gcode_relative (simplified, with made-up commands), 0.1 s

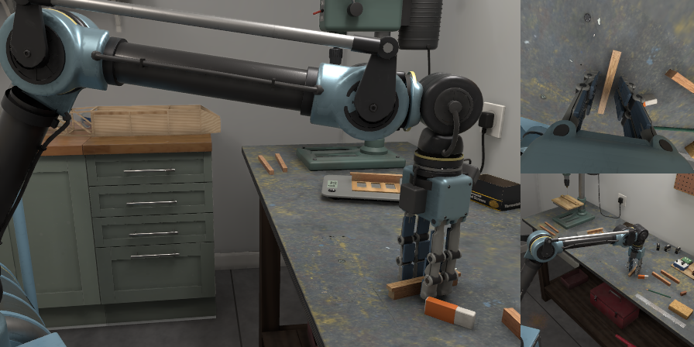R 844 542 26, 0 0 -100, 95 -32 0, 38. Camera 1149 -34 354, -73 62 -28, 64 76 0

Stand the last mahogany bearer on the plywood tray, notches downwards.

G91 G1 X0.0 Y0.0 Z0.0 A0.0 B0.0 C0.0 S0.0
